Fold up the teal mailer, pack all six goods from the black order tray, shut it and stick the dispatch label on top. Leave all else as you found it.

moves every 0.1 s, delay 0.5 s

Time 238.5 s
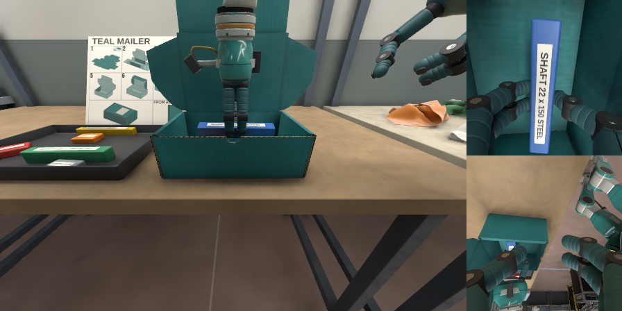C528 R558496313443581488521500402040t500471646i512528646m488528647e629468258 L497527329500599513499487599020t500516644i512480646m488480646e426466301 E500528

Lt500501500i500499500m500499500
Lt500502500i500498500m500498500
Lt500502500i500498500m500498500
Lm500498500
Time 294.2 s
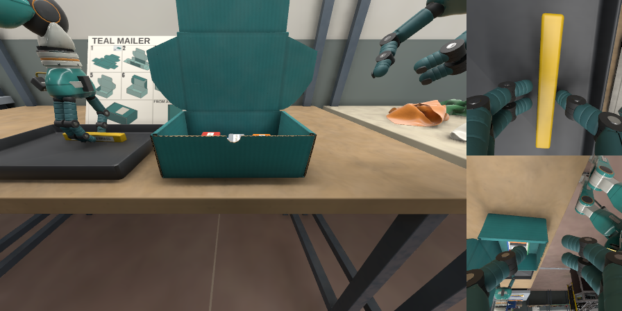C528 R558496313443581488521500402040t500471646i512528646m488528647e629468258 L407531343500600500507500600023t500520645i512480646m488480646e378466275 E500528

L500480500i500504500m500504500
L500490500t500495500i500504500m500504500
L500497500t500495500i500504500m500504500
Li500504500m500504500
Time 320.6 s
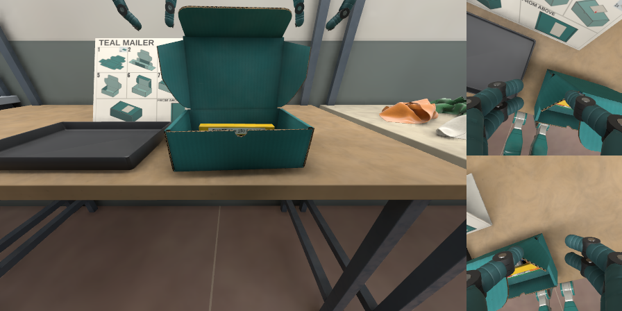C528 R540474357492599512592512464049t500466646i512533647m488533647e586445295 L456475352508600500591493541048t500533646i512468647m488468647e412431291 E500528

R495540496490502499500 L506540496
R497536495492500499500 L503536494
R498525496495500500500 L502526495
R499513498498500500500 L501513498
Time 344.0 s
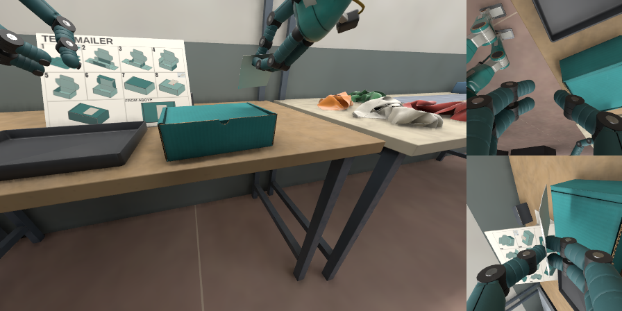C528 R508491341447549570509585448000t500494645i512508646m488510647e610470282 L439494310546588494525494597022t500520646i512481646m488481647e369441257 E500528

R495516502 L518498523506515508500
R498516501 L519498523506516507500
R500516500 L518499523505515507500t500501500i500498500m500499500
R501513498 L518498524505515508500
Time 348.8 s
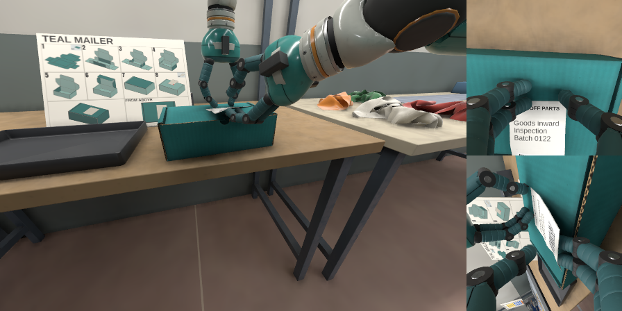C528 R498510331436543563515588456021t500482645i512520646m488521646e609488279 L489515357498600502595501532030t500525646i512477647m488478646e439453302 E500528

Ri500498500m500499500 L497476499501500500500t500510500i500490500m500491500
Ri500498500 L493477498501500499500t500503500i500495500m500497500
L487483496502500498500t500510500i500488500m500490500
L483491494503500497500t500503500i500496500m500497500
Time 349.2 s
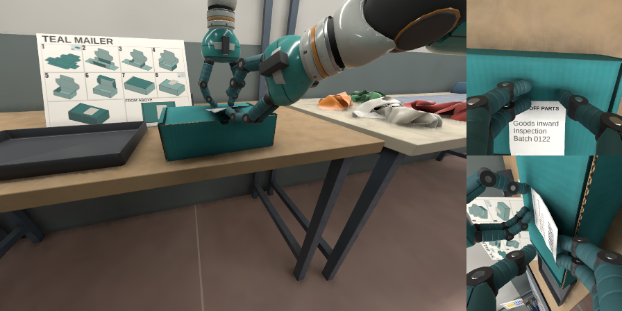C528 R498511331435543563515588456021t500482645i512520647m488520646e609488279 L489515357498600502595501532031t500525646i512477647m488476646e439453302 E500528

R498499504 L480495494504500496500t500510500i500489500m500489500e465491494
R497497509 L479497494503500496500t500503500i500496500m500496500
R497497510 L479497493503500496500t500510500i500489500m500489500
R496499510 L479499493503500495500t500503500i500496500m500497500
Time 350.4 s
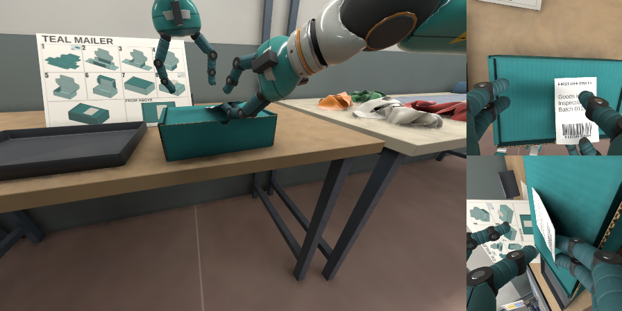C528 R496510337435543563515588456019t500482645i512517647m488519646e606487281 L470504351510599514594486532083t500551646i512451647m488451647e409444294 E500528

Lm500484495
R500500500 Lt500508497
Lt500506497
Lt500503498
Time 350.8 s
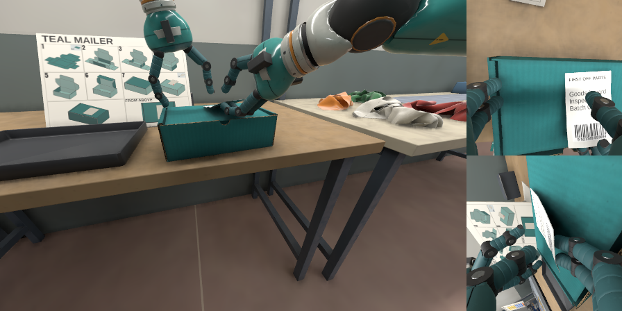C528 R495510340435543563515588455019t500482645i512517647m488520646e605487282 L468512350516597516593479532112t500565646i512436647m488437647e402449292 E500528

Lt500500499
Lt500499500
R500501500500502500500
R500502499500504500500e497503501
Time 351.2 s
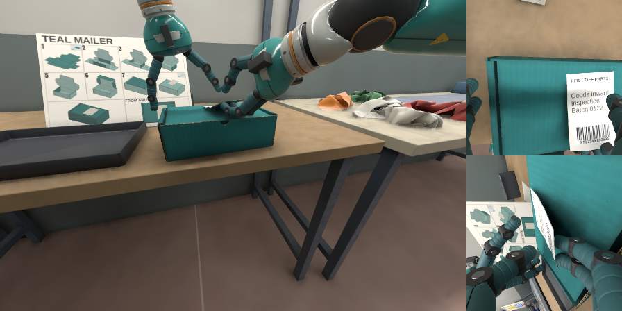C528 R495510340435543563515588455019t500482645i512517647m488520646e605487282 L468512350516597517593479531126t500582642i512418642m488418642e402449292 E500528

R500502499500504500500 L501507500
R500501500500504500500 L502517499
R501501500500503500500 L502521498
Rm500499500 L502517499
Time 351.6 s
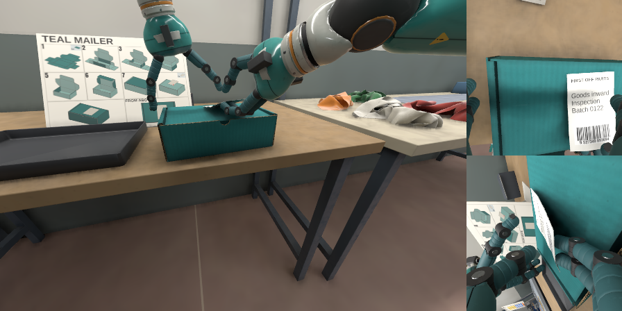C528 R495510340435543563515588456019t500482645i512517647m488520646e605487282 L468512350516597517593479531126t500584640i512417641m488418642e403449292 E500528

L501514500
Rm500499500 L500514500
Rm500500501 L500510500
hold
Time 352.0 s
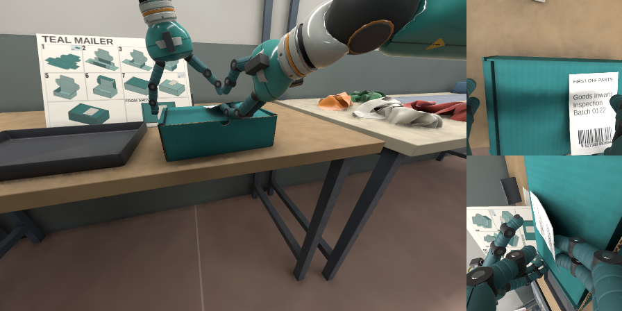C528 R495510340439543567512588454019t500482645i512517647m488520646e603489283 L468517350516597516593480531126t500584640i512417641m488418642e403452293 E500528

hold
hold
hold
Lt500498502
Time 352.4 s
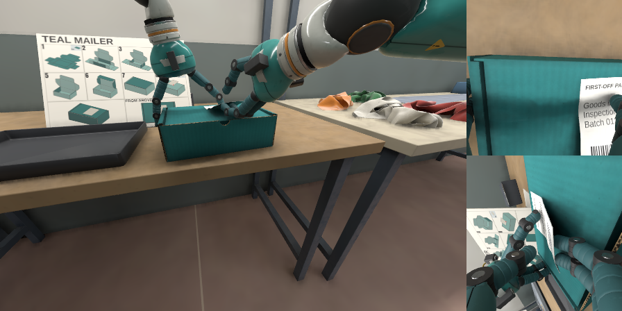C528 R495510340440543567512588455019t500482645i512517647m488519646e603489283 L469522350516597517593479531126t500585640i512417641m488417642e403454293 E500528

L500503499
Rm500500499 L500505500
L500506500t500497502
L500506500
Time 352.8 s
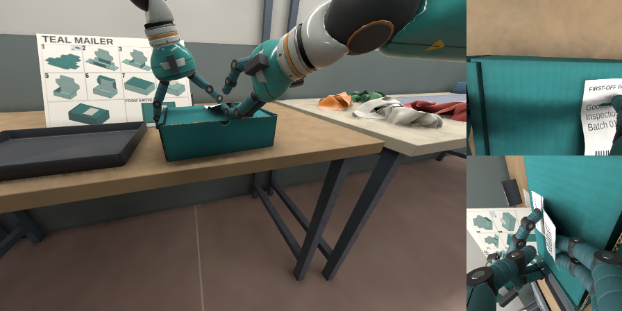C528 R495510340440543567512588455019t500482645i512517647m488519647e603489283 L469523350517597517592478531126t500585639i512417641m488417642e403454293 E500528

Ri500500499 Lt500496502
Rm500501500 Lt500495502
R500500500
R501500498 Lt500495503
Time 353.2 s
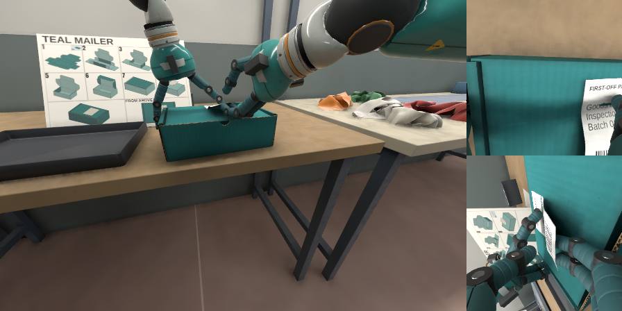C528 R495510340440543567512588455019t500482645i512517647m488519647e603489283 L469523350517597517592478531126t500586640i512417641m488417642e403455293 E500528

R501500496m500501500 Lt500494503
R502500494i500499500
R502500492m500499500
R503500494m500498500 Lt500493504
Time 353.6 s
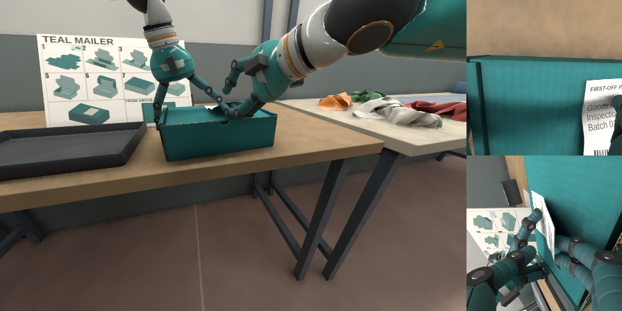C528 R495510340440543567512588455019t500482645i512517647m488519646e603489283 L469523350518597518592477531126t500586639i512417641m488417642e402455293 E500528

R502500496m500497500
Lt500493504
hold
Lt500492504
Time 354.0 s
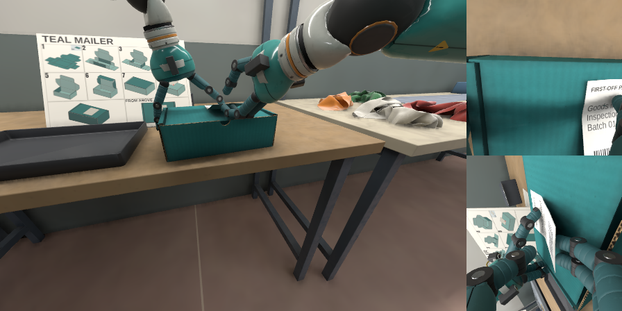C528 R496510338440543567512588455019t500482645i512518647m488520647e604490282 L469523350518597518592477531126t500586639i512417641m488417641e402455293 E500528

hold
hold
R501500500 Lt500492504
R504500496
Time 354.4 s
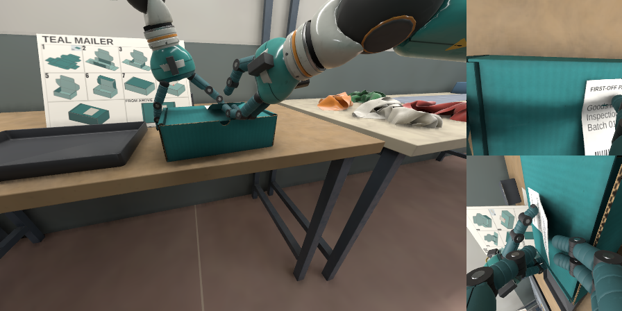C528 R496510336440543567512588455018t500482645i512517647m488518647e605490281 L469523350518597518592477531126t500585639i512417641m488417641e402455293 E500528

R507499492 Lt500491504
R508498492 Lm500501500
R510498494498500500500i500499500
R516497498493498500500t500503499i500497499m500497499 Lt500491505m500502501
R522495504489496500500t500502500i500498500m500497500e522462493 Lt500496502i500502501m500502501
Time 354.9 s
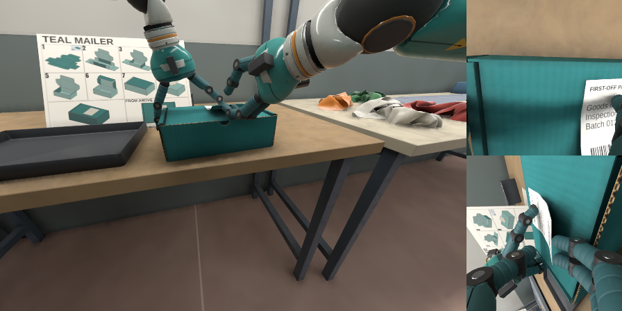C528 R497510336440543567512588455018t500482645i512517647m488517647e605490281 L469523350519597518592477531126t500585640i512417641m488417641e402455293 E500528

R525493508487495500500t500506498i500495498m500496498e521450493 Lt500495503i500504502m500504502e505497502
R526493509486495500500t500512495i500490496m500491496e517450491
R527492510486495500500t500502500i500498500m500498500e513455490 Li500504502
R520494512485495500500t500503499i500497500m500497500e505470496
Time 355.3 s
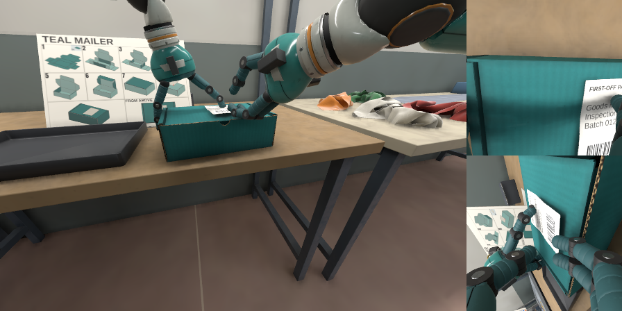C528 R501510332439545566512587452017t500482645i512517647m488517647e610486278 L469523350519597518592477531126t500585640i512417641m488417641e402455293 E500528

R510497515483495500500t500496502i500503502m500503502e495489506 Lm500503501
R503500516483494500500t500504499i500496499m500497499e488504513
R498502518481493501500t500497502i500501501m500502501e481512520 Lm500502501
R494503522477492501500t500501500i500498500m500499500 Lt500494503m500500501
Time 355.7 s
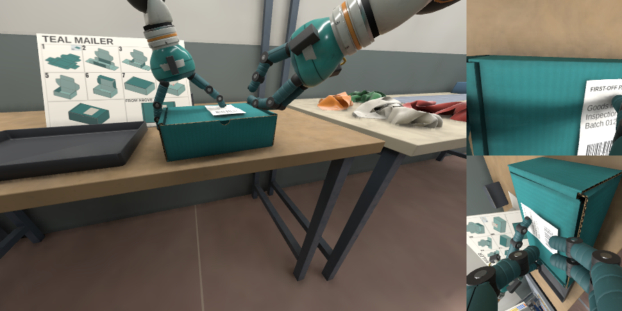C528 R510507335436554554516578440007t500488643i512512645m488513645e617470275 L469523350518597518592477531126t500586639i512419642m488419642e402454293 E500528

R490504523475491501500t500497501i500501501m500502501 Lt500495503i500501501
R489503523476491501500t500503499i500497499m500498499
R491504522478492500500t500498501i500501501m500501501 Lt500496502i500499500m500501500
R493504520482494500500t500503499i500498499m500498499 Lt500497502m500500499
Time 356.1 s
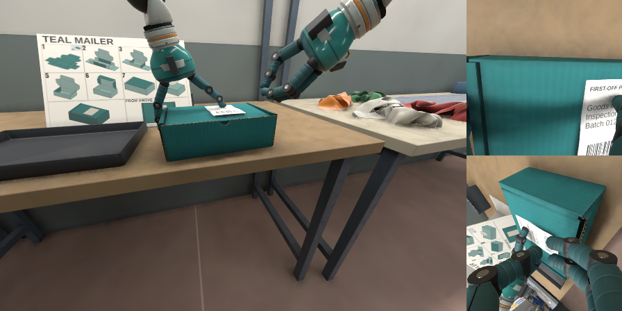C528 R516505341431565532521560423002t500491643i512509645m488511645e614465279 L469523350518597518592477531126t500586639i512420643m488421643e402454293 E500528

R495505517484495500500t500498501i500502501m500502501 Li500499499
R497508512488496500500t500503499i500498499m500498499 Lt500497502m500499500
R498512508493498499500t500506498i500495498m500495499
R500516505497500499500t500498502i500502501m500500501 Li500499500m500499500
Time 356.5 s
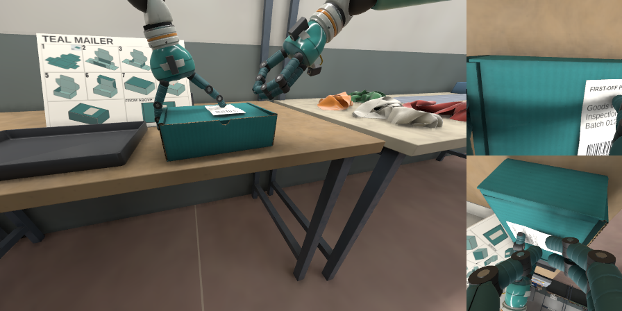C528 R511506350428569497532530410003t500490644i512509646m488511645e594470293 L469523350518597518592477531126t500586639i512420643m488419643e402454293 E500528

R500516503t500496502 Li500500501
R501511501
hold
Ri500503501 Li500501500
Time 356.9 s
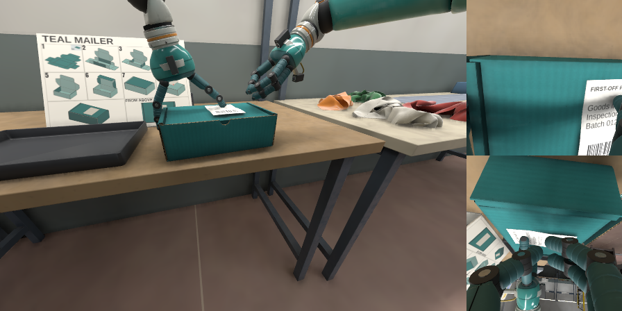C528 R509509355428565477540511409002t500491644i512508646m488511645e577471300 L469523350518597518592477531126t500587639i512419642m488419642e402454293 E500528

Ri500504501
L501504499
Ri500505502 L501504496
L502503492i500499499
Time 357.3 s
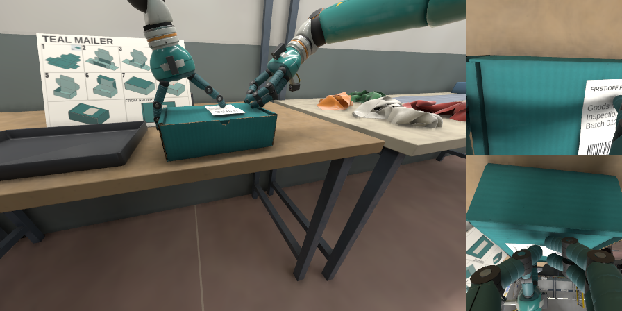C528 R509513356428565476540509409004t500489645i512509646m488510646e575473300 L469523350518597518592477531126t500587639i512418642m488418642e402454293 E500528

Ri500505502 L502503488
Ri500505502 L502502487i500501500m500501501
Ri500506503 L503502487i500499500m500499500
L504503486t500496502
L505503485t500495502
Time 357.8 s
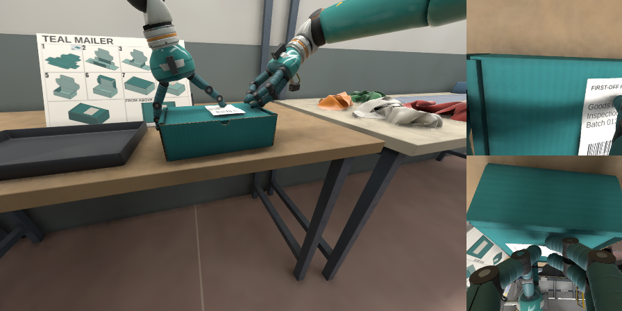C528 R509513356428565476539509409005t500488645i512509645m488511646e575473300 L469523348518597517592477532126t500587639i512418642m488418642e402454293 E500528

Ri500507503 L505503485
L504503485t500494503
L504503485
Ri500508503 L504503485
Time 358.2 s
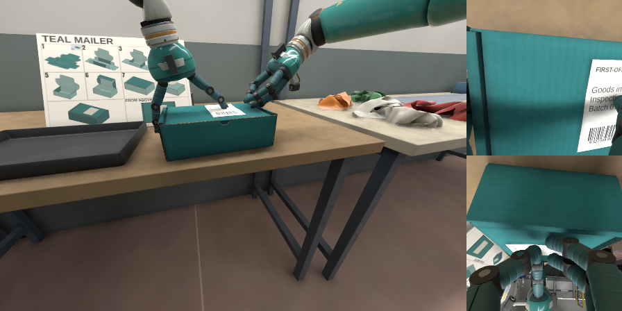C528 R509513356428565476539510409005t500488645i512509646m488511646e575473300 L470523343517597517592478532126t500587639i512417642m488417642e400453292 E500528

L504503485t500494504
L504503485499501501500
Ri500509503 L504503485t500494504
L503503490t500494503
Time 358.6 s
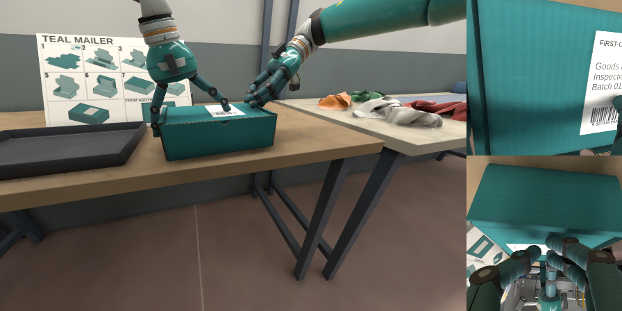C528 R509513356428565476539510409005t500488645i512510646m488511646e575473300 L472523338517597517592478532126t500586639i512417642m488417642e400452292 E500528

Lt500494503
Lt500494503
Ri500510503 Lt500494503
L498503498
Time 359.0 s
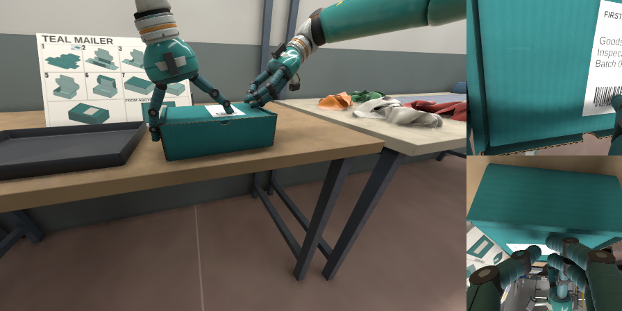C528 R509513356428565476539510409005t500488645i512510646m488511646e575473300 L474523332518597517592477532126t500585640i512417642m488417642e399452291 E500528

L492503496
L486504494t500494502i500500499m500499499e491496494
L482503496
Ri500510503 L482503500t500496502i500497498m500497498
L484503507499500503500t500497501
L487504514499500504500t500500499i500495497m500496497
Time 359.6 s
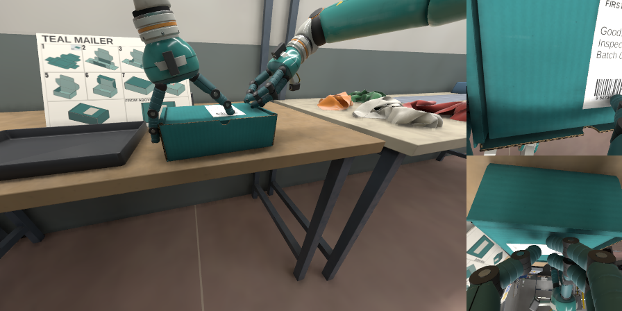C528 R509513356428565476539510409005t500488645i512510646m488511646e575473300 L474523330518597517592477532126t500585640i512417642m488417642e397452290 E500528

L489504518i500496497
Ri500509503 L489504519498499503500t500499500i500496497m500496497
L489504520498499504500t500500499i500496497m500496497
L489504519t500502498i500495496m500494496
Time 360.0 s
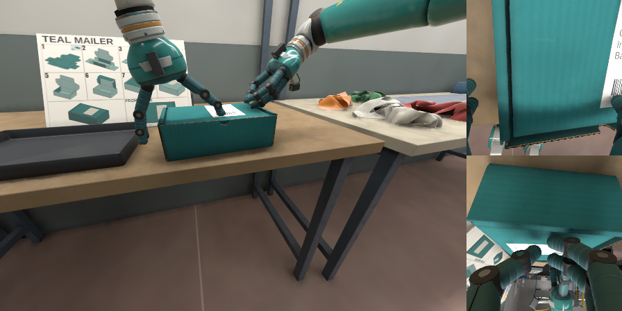C528 R509513356428565476539510409006t500488645i512511646m488511646e575473300 L469524329518597517592477531126t500585639i512417641m488416641e394451288 E500528

L489504519499499504500t500502499
Ri500508504 L489504519t500503497i500494496m500494496
L489504519499498503500t500502498
L490504518499498503500t500502498i500495497m500496497
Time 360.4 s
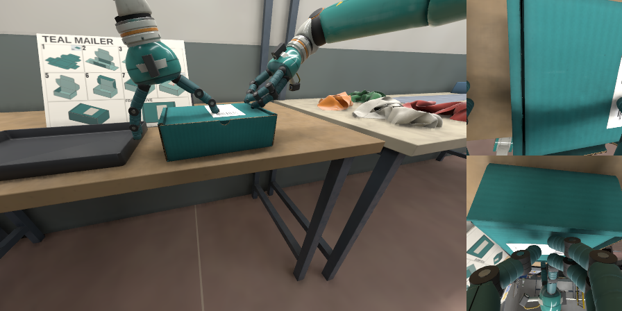C528 R509513356428565476539510409006t500488645i512512647m488511646e575473300 L464524337516597516593480531126t500590635i512411637m488412638e394452288 E500528

Ri500508503 L497503516499499503500
L505503514i500498499
L512503511t500497502
L517503508499499502500t500497503
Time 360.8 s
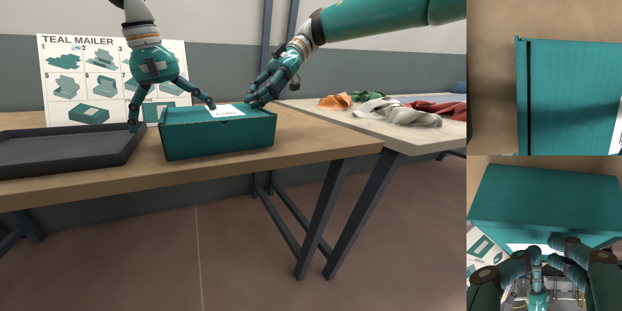C528 R509513356428565476539510409006t500488645i512512647m488511646e575473300 L460525344513598515594483531126t500597630i512406633m488406634e396453290 E500528

Ri500508502 L519502507t500496503
L519503505t500496504
L517504500
Ri500507502 L515504493t500496504e512496505
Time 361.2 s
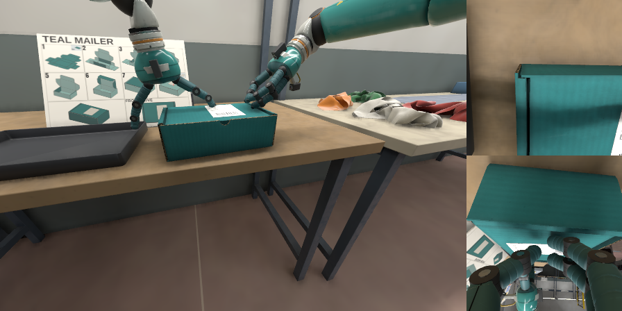C528 R509513357428566476539510409006t500488645i512512647m488511646e575473300 L459525350512598515594484531126t500601627i512403632m488404632e399454292 E500528

L512504486
L510504482
L508504480t500495504
L506504480
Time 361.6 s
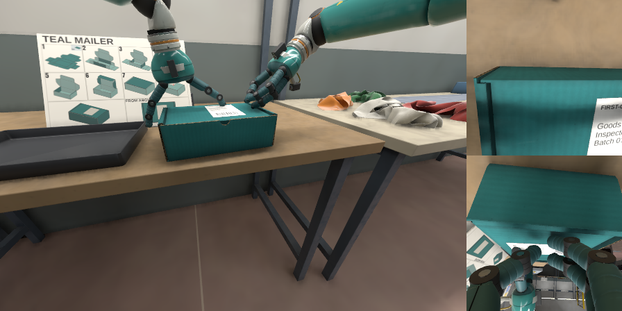C528 R509513356428566476539510409006t500488645i512512647m488511646e575473300 L467525353512598515593484532126t500599628i512402632m488404632e407455296 E500528

L506504480
L507505479m500498499
L508504479t500494505
L508504479
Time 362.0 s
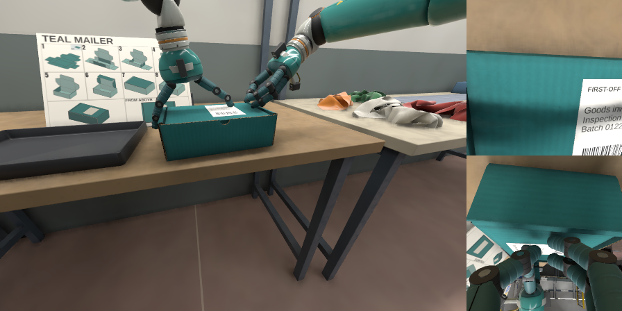C528 R509513356428565476539510409006t500488645i512512647m488511646e575473300 L472525348512598515593484533126t500599628i512402632m488404632e407453295 E500528

Ri500506502 L507504480
L506505481
L504505487
Lm500501501
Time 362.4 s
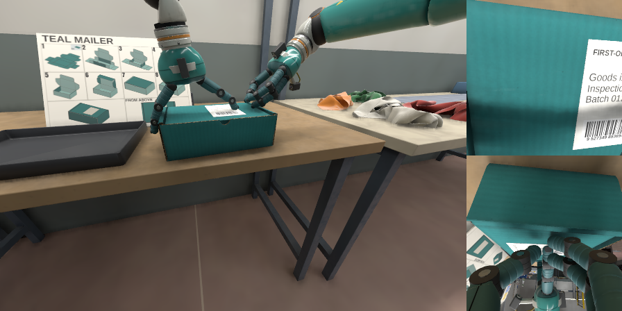C528 R509513356428565476539510409006t500488645i512512647m488511646e575473300 L474525341511598515593484533126t500599628i512402631m488403632e406452295 E500528

Ri500506503 Lt500494504m500502501
hold
R501503500i500505503 L501503498
R502495501 L500493497m500501501
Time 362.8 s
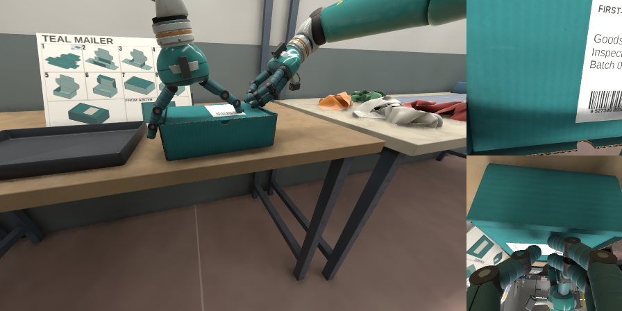C528 R509513356428565476539510409006t500488645i512512647m488511646e575473300 L477525333511598515593484533126t500598629i512402631m488401631e405451294 E500528

R504485501 L499481497
R507475501500499499500i500501500 L498470499
R511472499501498498500t500496500i500500498m500504500 L496466498501500501500t500497503i500505502m500505502e497479494
R517475494501496496500t500490500i500505497m500510500 L489467493502498501500t500498502i500505503m500505502
R523479489502493493500t500496500i500500498m500504500 L481470488503496502500t500495505i500509506m500508505
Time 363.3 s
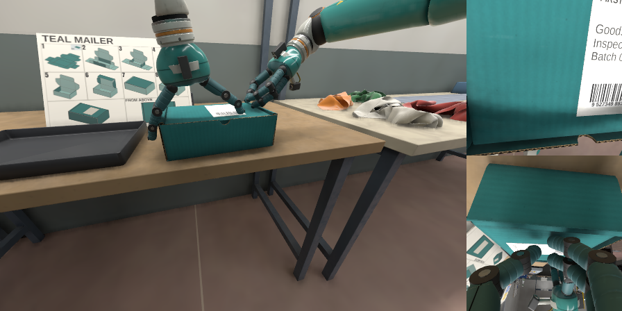C528 R509512356428566476539509409006t500488645i512512647m488511646e575472300 L477525332511598515593484533126t500598629i512402631m488403632e405451294 E500528

R527484486502490491500t500491500i500508499m500510500 L473474482505493502500t500489508i500512509m500512509
R528485485503490490500t500496500i500503500m500504500 L468477478507492503500t500488508i500511508m500512509
R528486484503490490500t500488500i500512500m500512500 L465478476507491503500t500486508i500514509m500513508
R527486484503489490500t500497500i500504500m500504500 L465478476507491503500t500489505i500515506m500514506
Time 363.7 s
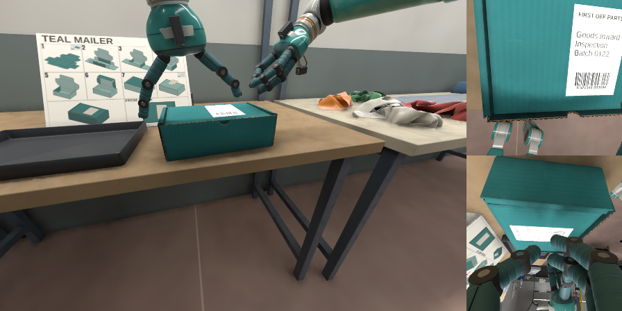C528 R514501355432568474543509410013t500484645i512516647m488514646e578466300 L475510330509598516593486533126t500592634i512406634m488407634e402443291 E500528

R526487485502490491500t500490500i500510500m500510500 L466480477507492503500t500491503i500514505m500513504
R523488486502491492500t500497500i500503500m500504500 L469481479506492503500t500493501i500512502m500510502e477489471
R519491489502493493500t500489500i500511500m500511500 L475485483504493502500t500496500i500512501m500513501e484491476
R513493492501495495500t500484500i500517500m500517500 L482490488503495502500t500498500i500512500m500513500
